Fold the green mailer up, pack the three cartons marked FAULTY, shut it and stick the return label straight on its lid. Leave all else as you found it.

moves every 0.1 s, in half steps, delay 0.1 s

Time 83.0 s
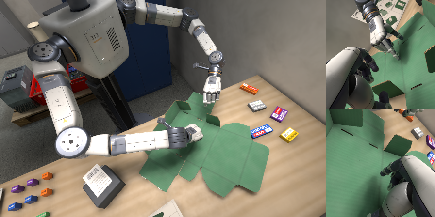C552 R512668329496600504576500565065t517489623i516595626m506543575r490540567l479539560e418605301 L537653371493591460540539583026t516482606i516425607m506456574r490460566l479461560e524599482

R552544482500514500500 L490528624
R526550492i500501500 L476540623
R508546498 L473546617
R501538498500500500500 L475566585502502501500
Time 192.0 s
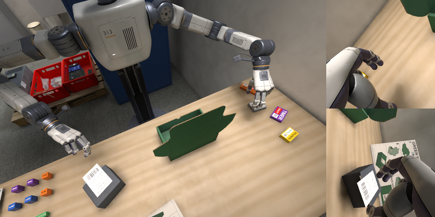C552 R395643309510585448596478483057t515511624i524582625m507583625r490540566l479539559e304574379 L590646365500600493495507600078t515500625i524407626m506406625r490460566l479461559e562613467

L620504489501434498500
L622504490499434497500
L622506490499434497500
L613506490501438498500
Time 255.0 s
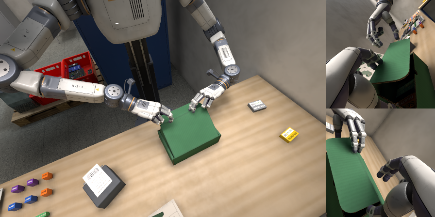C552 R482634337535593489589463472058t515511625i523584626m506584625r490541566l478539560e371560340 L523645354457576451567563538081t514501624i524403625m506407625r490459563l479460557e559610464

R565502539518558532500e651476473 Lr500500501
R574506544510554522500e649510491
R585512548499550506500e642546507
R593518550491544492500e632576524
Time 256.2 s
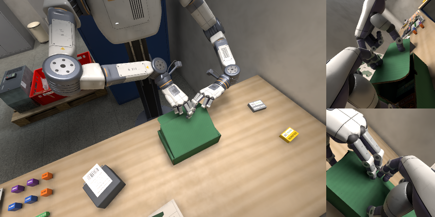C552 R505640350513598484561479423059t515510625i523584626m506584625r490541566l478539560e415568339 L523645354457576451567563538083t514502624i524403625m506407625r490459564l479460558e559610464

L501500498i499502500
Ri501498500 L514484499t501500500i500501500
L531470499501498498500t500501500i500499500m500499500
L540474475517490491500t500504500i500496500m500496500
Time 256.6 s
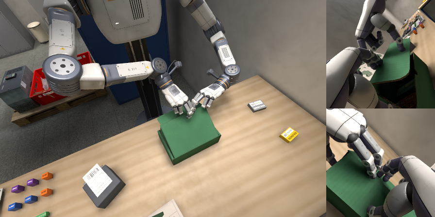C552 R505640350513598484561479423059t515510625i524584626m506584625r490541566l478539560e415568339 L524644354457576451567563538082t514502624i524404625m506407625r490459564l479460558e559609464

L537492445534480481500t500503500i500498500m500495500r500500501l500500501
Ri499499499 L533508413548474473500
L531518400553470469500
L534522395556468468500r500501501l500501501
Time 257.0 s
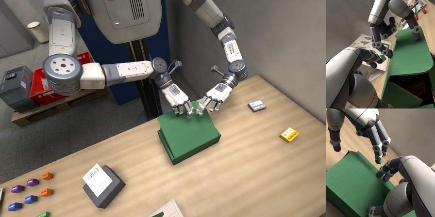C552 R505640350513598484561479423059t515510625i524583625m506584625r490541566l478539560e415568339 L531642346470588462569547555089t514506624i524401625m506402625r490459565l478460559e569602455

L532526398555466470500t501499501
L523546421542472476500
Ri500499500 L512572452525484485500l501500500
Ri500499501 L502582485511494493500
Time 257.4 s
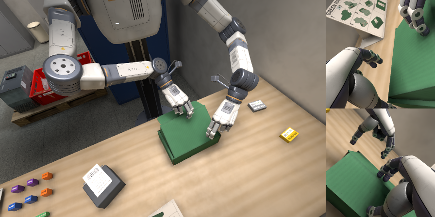C552 R505640350513598484561479423059t515510625i524583625m506584625r490541566l478539560e415568339 L538648328493599491561512579089t515505625i524401625m506402625r490460566l478461560e571598430

L496570500
Rt499501499 L492552509
L492542509
L493528508
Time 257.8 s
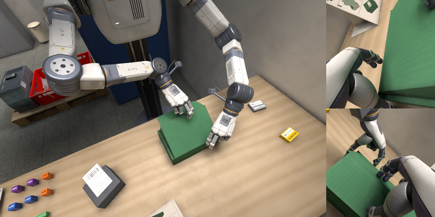C552 R505640350513598484561479423058t515510625i524583625m506584625r490541566l478539560e415568339 L538661326496600496559506581088t515505625i524401625m506402625r490460566l479461559e566602426

Li500501500
hold
Rt500500501
hold
R499506497491500492500t501500501e491524507 Li501502501
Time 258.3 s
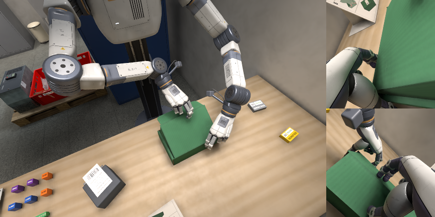C552 R505640350513598484561479423058t515510624i523583626m506584625r490541566l478539560e415568339 L537665327496600495558506581088t515505625i523401625m506402625r490460566l479461559e565603427

R500516493474500480500e475564518
R501526487467500474500e464590530
R504530477474500480500i500501500e469576528 Li501503501
R511528469491500492500t500502500i500499500m500499500
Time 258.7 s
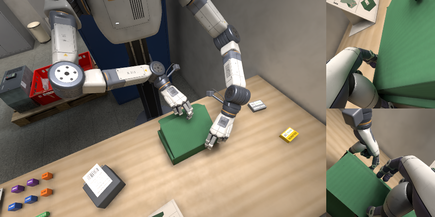C552 R505642348522593472558464427059t515510625i523583626m506584625r490541566l478539560e412577341 L537665327496600495558506581089t515505625i523400625m506402625r490460566l479461559e565603427

R518526462506500506500t500507500i500497500m500496500r500500498l500500498 Li501503501
R518524466513500510500i500496500r500500497l501500497 Li502504501
R510526483
R500534500503500502500i500499500r500500497l501501497
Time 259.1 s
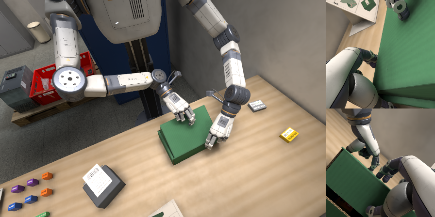C552 R508647342522593472558464427056t516510625i523581626m506581625r490541564l479539558e411581343 L537665327496600495558506581089t515505625i523400625m506402625r490460566l479461559e565603427

R494538510508500507500t500505500e506510506 Li502504500
R496532511511500509500t500504500m500501500r500500497e508502502 Li502504500
R499520506t500503499i500501500m500501500r499501498l500501499 Li502504500
Rt499503499r499501499
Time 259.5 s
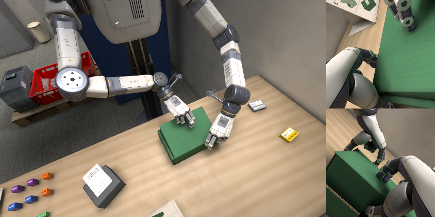C552 R507652344519595476559470426057t516509625i524581625m506581625r490541561l479540555e412582344 L537665327496600495558506581088t515505625i523402625m506402625r490460566l479461559e565603427

Rt499508499i500499500m500499500
Rt499510500i500498500m500498500
R501504498502500504500t499508500 Li502502501
R497510498511500509500t500503500i500499500m500499500
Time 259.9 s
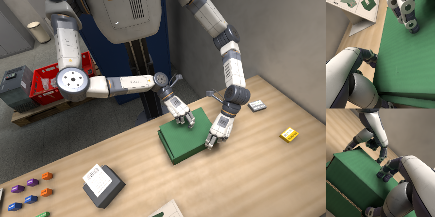C552 R507653344518596477559471425060t516508624i523582625m506582625r490541560l479541555e412582344 L537665327496600495558506581087t515505625i523403625m506402625r490460566l479461559e565603427

R493514500519500516500t500499500i500501500m500501500
R491518504524502519500t500496500i500503500m500503500
R491520507520502517500t500494500i500505500m500505500
R493522508516500512500t499496500i500507500m500507500r500500502l500500502
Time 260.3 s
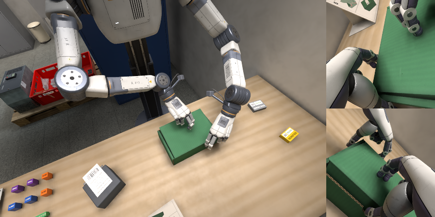C552 R506655345510599488561484422064t516506624i524585625m506585625r490541560l479541555e413581343 L537665327496600495558506581088t515505625i524402625m506402625r490460566l479461559e565603427

R495522504509500508500i500506500m500506501r500498503
R498520503506500506500i500505500m500505501r500499504e509500501
R499518502i500501500m500504501r500499503l500500502
R499514502503500502500i500499500 Li501502501
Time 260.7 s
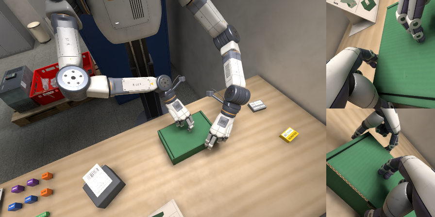C552 R505659346505600493562492422074t516503624i524592625m506590625r490540564l478541557e414581343 L537665327496600495558506581088t515505625i524402625m506402625r490460566l479461559e565603427

Rr500500502
Rl500499501 L499502502
hold
Rm500502502
Rl501499501
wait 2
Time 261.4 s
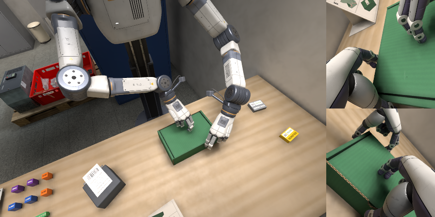C552 R505659346505600493561491422073t516503624i524591625m506591625r490540566l479539559e414581343 L537665327496600495558506581088t515505625i524401626m506402625r490460566l479461559e565603427

R494482503t499511500i500489500m501490501 L505472499t500491500i500511500m500511500
R485454505503498502500t499512500i500488500m500488501 L512438495t500490500m500512500
R463428492510484494500t500511500i500489500m500488500e436444467 L512410503502506497500t500491500i500510500m500512500
R439422478515472486500t500510500i500488500m500487499e388426462 L504404521507512492500t500492500i500510500m500512500
R411424462519466476500t500509500i500488500m500488499e346420470 L492402544514518488500t500491500i500511500m500512500
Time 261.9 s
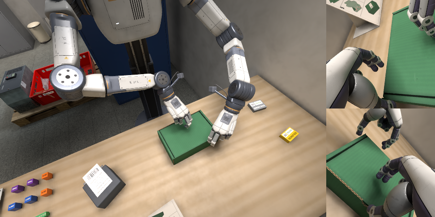C552 R502652347506600496564493423051t515513624i524579625m506580626r490540566l479539559e410576341 L539656327496600496559505580068t515495625i524412626m506413625r490460566l479461559e568600427

R400432457520466470500t500509500i500494500m500494500 L485404556518522485500t500492500i500510500m500505500
R388444453519474465500t500501500i500498500m500498500 L488426551515520486500t500492500i500505500m500505500
R384456453517482464500t501507499i499495499m500495499r500500499l500500499 L493452535511516490500t500500499i500502499
R379470457512492463500t500504500i500497500m500497500r500501500l501500500 L498478520t500489498i499508498m500509498r500499498l500500499
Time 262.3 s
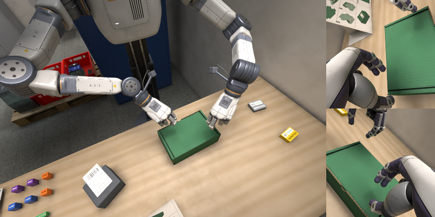C552 R485639339523597510577489437032t515523625i524570626m506570625r490540566l479539559e379563338 L538638336506600505569493572047t515486625i524424626m506423625r490460566l479461559e575592428

R379482457510498464500t501511498i499494499m500495499r500501499l500500499 Lt500498499i500502499m500501499r500499500l500500501
R377494460505502464500t499500500i500501500m500501500r500500501l500500501 L500498500502500501500t500486498i500507499m500506498r500500499l500500499
R374502458501508463500m500501500 Lt500501501i501497501m500496501r500500501l500500501
R375510464494510466500t499496501 Li500497501m500497501
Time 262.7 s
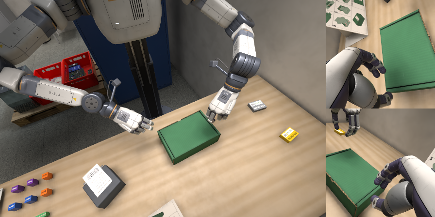C552 R463634331545588517574474438020t516530623i523565625m506566625r490540566l479539559e350562351 L538635339508599507571490570035t515479624i523429624m506429624r490459565l479461559e576590428

R374516465490514469500 L500502500r500500501
R376520466485516470500
R378524467481518473500
R377530465476520474500
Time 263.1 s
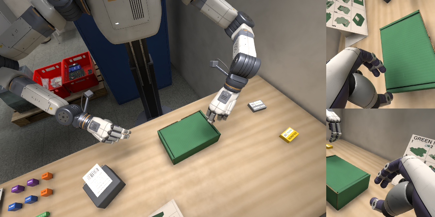C552 R440635324563577508562456435026t515526624i523567625m506567625r490540567l479539560e333570371 L537635339507599507571490569040t515480625i524426625m506426625r490460566l479461560e576590428

R381536465469520477500
R382542463463522480500
R390546463459522483500
R395552461456522488500e518552520
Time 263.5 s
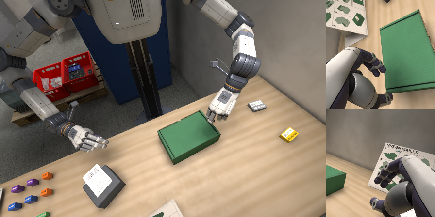C552 R417641317574566485545435439026t515526624i523567625m506567625r490540567l479539560e328577385 L537635339507599507571490570040t515481625i523426625m506426625r490460566l479461560e576590428

R399558459450522494500e532564512
R401562456442524500500e548576505
R410562459441524505500
R442542473458516505500
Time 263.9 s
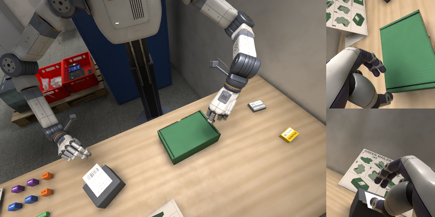C552 R396651308573552455534416458026t515526624i523567625m506567625r490540567l479539560e333588388 L537635339507599507571490570040t515481625i523426625m506426625r490460566l479461560e576590428

R478520490
hold
Rr500500499
hold
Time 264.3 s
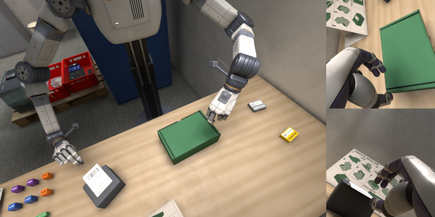C552 R388656304568544441533410472026t515526624i523567625m506567625r490540567l479539560e339596387 L537635339507599507571489569040t515481625i523426625m506426625r490460566l479461560e576590428

hold
R519520488
R535536479
R544534473
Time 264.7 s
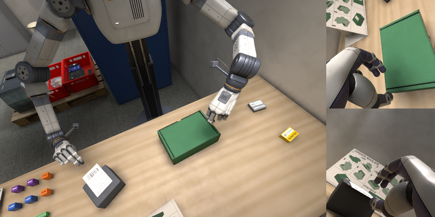C552 R389657303568544441534410472026t515526624i523567625m506567625r490540566l479539560e340597387 L537635339508599507571489569040t515481625i523426625m506426625r490460566l479461560e576590428

R538518471
R533504471
R530502476
R518500485
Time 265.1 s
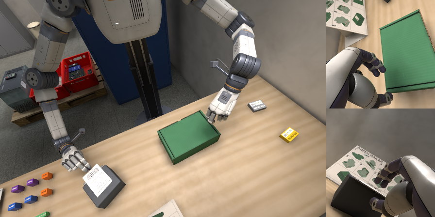C552 R397661298568544441533410472026t515526624i523567625m506567625r490540566l479539560e349602383 L538635339507599507571489569040t515481625i523426625m506426625r490460566l479461560e576590428

hold
hold
hold
Rt500506500i500496500m500496500
hold
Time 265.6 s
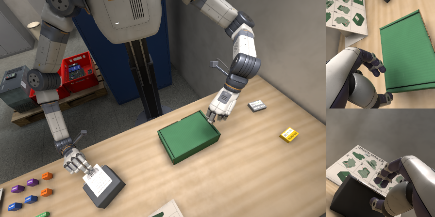C552 R399661296568544441534410471026t515526624i523567625m506567625r490540566l479539560e350603381 L537635339507599507571489569040t515481625i523426625m506426625r490460566l479461560e576590428

Ri500496500m500496500
Rt500505500i500496500m500495500
Rt500504500i500496500
Rt500505500i500496500m500495500
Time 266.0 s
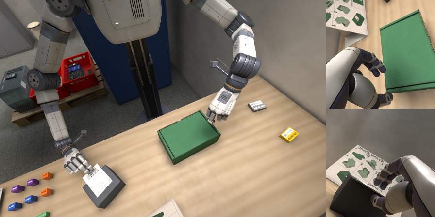C552 R399661296568544441534410471015t515532624i523563625m506562625r490540566l479539560e350603381 L537635339507599507571489569040t515481625i523426625m506426625r490460566l479461560e576590428

Rt500505500i500496500m500495500
Rt500505500i500496500m500495500
Rt500505500i500496500m500495500
Rt500505500i500495500m500495500
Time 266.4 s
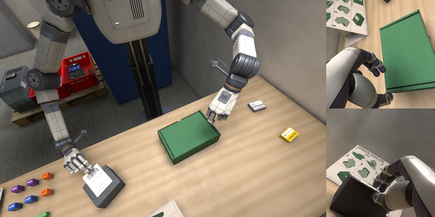C552 R399661296568544441534410471004t515538625i523557625m506556625r490540566l479539560e350603381 L537635339507599507571489570040t515481625i523426625m506426625r490460566l479461560e576590428

Rt500501500i500495500m500500499
R501500498t500503499m500499499
Rt501509497i499499499m500496498l500500499
Rt501515495i499497498m499494498r500500497l501500497
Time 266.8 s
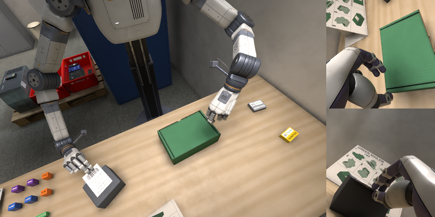C552 R399661296568544441533410471000t515539625i524554626m506554625r490540566l479539560e350603381 L537635339508599507571489570040t515481625i523426625m506426625r490460566l479461560e576590428

Rt501518494i498494497m499493497
Rt501516494m499492496r500500497l501501497 L500500500
Rr500500497l501501497
Rt502514495
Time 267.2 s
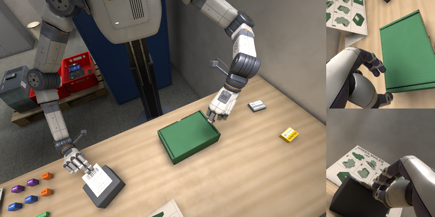C552 R399661296568544441533410472000t515542624i523554625m506554625r490540563l479539557e350603381 L537635339507599507571490570040t515481625i523426625m506426625r490460566l479461560e576590428

Rr500500497l500500498
Rr500500497l500500498
Rm499491496l500500498
R501498498
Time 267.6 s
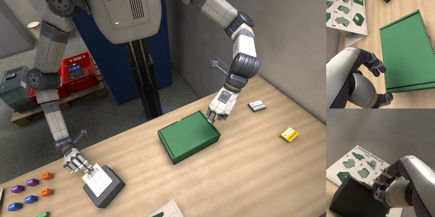C552 R399661296568544441533410472000t515542624i523554625m506554625r490540560l479540554e350603381 L537635339507599507571490570040t515481625i523426625m506426625r490460566l479461560e576590428

R501492498r500501498l500501498
R502480497
R502470497
R504458498t502513495r500502499l500501499
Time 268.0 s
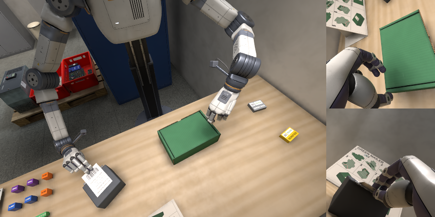C552 R399659296568544441533410472000t515542624i523554625m506553625r490540557l478541552e348602382 L537635339507599507571490570040t515481625i523426625m506426625r490460566l479461560e576590428

R504448498
R504442498
R504438498
R504432498
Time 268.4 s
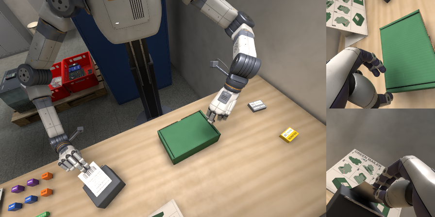C552 R400650295568544441534410471000t515543624i523554625m506553625r490542556l478542551e342596384 L537635339507599507571490569040t515481625i523426625m506426625r490460566l479461560e576590428

R504428498
R511432502500502500500
R524438510e470464508
R558460527498506499500
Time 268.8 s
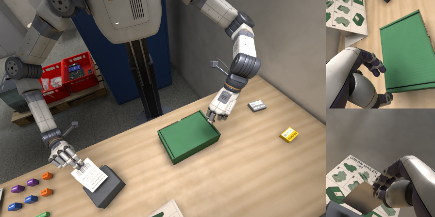C552 R401637295567544441534410471000t515543624i523554625m506553625r490542556l478542551e334589386 L537635339507599507571490570040t515481625i523426625m506426625r490460566l479461560e576590428

R590484541498510499500
R613498553501514498500
R615500554500514500500
R614500555500514500500t501512495r499501500
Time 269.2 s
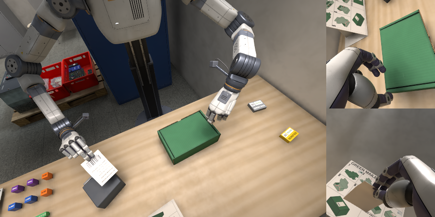C552 R416632301564544437532410469000t515543624i523554625m506553625r490542556l478542551e333590391 L537635339507599507571489569040t515481625i523426625m506426625r490460566l479461560e576590428

R613500553500514500500e552580549
R613498553500514500500
R615498554498512499500
R613500553498512499500
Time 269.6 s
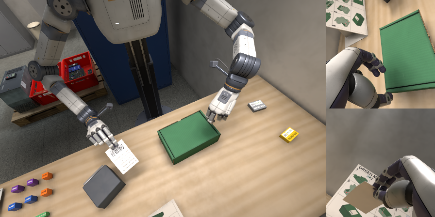C552 R437632311558544432528410466000t515542624i523554625m506553625r490543556l478542551e343605400 L537635339508599507571489569040t515481625i523426625m506426625r490460566l479461560e576590428

R615500554500514500500
R615500554499514502500
R615500554499514502500
R615498554500512500500e630540572
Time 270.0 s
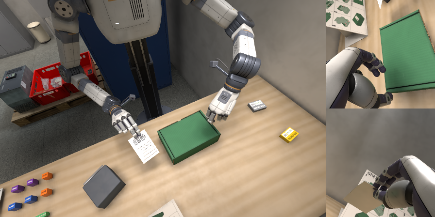C552 R459632321552544427525410464000t515542624i523554625m506553625r490543556l478542551e364621416 L537635339508599507571489569040t515481625i523426625m506426625r490460566l479461560e576590428

R615500554500512500500e626526565
R615500554500512500500e623514556
R615500554500514500500e619506549
R616498555500514500500e609500532
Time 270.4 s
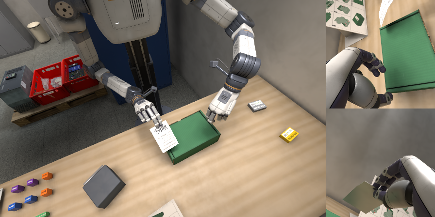C552 R480632331545544422522410462000t515542624i523554625m506553625r490543556l478542551e388627429 L537635339508599507571489569040t515481625i523426625m506426625r490460566l479461560e576590428

R609502548500512500500e587500502
R578518525500508500500e547502467
R540534498e515506446
R510532487e498504457
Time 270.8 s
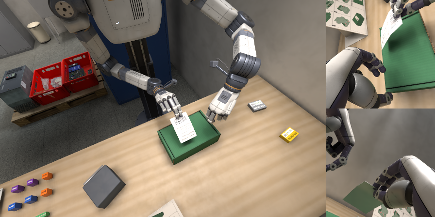C552 R500633340539544419519410461000t515542624i523554625m506553625r490543556l478542551e405628430 L538635339507599507571490569040t515481625i523426625m506426625r490460566l479461560e576590428

R501516491t500512496m500492496e496502479
hold
hold
hold
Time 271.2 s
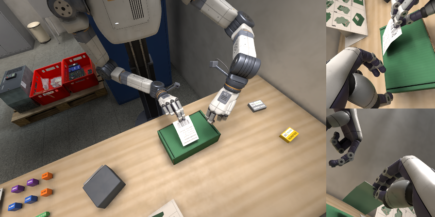C552 R502637338538544419519410461000t515542624i523554625m506552625r490543556l478542551e405628425 L537635338508599507571489569040t515481625i523426625m506426625r490460566l479461560e576590428

hold
hold
R498502499
R500502500
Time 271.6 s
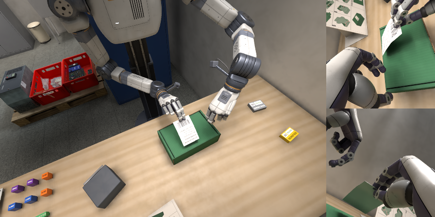C552 R502637338538544419519410461000t515542624i523554625m506552625r490543556l478542551e405628425 L537635339507599507571489569040t515481625i523426625m506426625r490460566l479461560e576590428

hold
hold
hold
hold
R495544513498496508500e478504471
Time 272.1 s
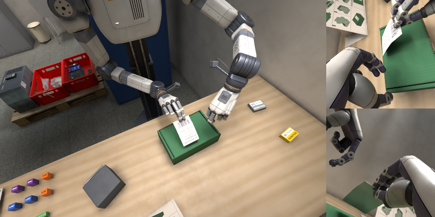C552 R502637338538544419519410461000t515542624i523554625m506552625r490543556l478542551e405628425 L537635339507599507571490569040t515481625i523426625m506426625r490460566l479461560e576590428

R490588524495494513500e470504457 L498502499
R487608527e476502458 L489508496
R490588522498498503500 L477518491
R495552513 L464532486500498500500
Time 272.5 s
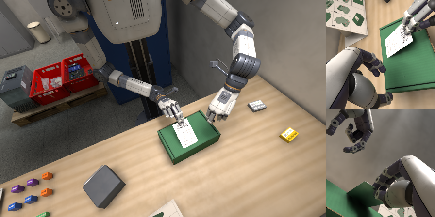C552 R500650342538544419525410463000t515542624i523554625m506552625r490543556l478542551e401629419 L537636338507599507571490570040t515481625i523426625m506426625r490460566l479461560e576591427

L455544483
L445550479500498500500
L443548478
L446544482
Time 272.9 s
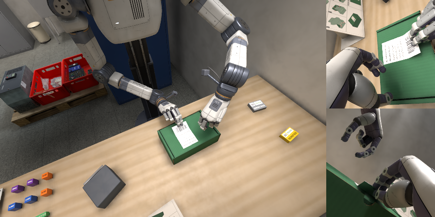C552 R500656343538544419525410464000t514542624i523554625m506552625r490543556l478542551e402629417 L529643335507599508570489570040t515481625i523426625m506426625r490460566l479461560e571595423

L452540488
L454538491
L458534492
L470532496
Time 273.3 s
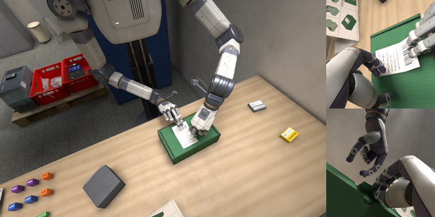C552 R500656343538544419525410463000t514542624i523554625m506552625r490543556l478542551e402629417 L519651332507599508570489570040t515481625i523426625m506426625r490460566l479461560e565600419

L483532502
L492532505
L495528504
L499524506
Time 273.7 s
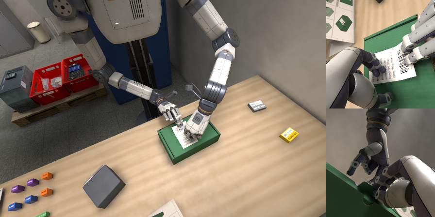C552 R500656343538544419525410463000t514542624i523554625m506552625r490543556l478542551e402629417 L515656332507599507570490571039t515481625i523428625m506426625r490460566l479461560e561603419

Li501496501
L502522508504500498500m500497501
Li501494502
Rt500511496m499491495 Li501493502m500496502
R499498502t500506498i500497499m500496498 Li502492502
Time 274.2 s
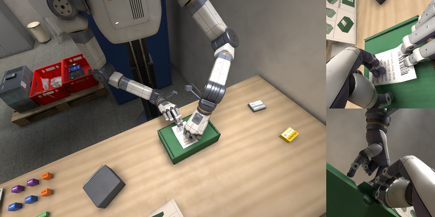C552 R500656343538544419525410463000t514542624i523554625m506552625r490543556l478542551e402629417 L514657331506600506570492571037t515481625i523430624m506428624r490460566l479461560e561603419

R499494502t500501500i500501500m501500500 Li502491502m500495502
R499492502t500498500i500502500m500502500 Li502491502
R497490501t500496500i500505500m500505500 Li502490502
R497492501t500492499i500508500m499508500r500499502l500499501 Li502490502m500495502
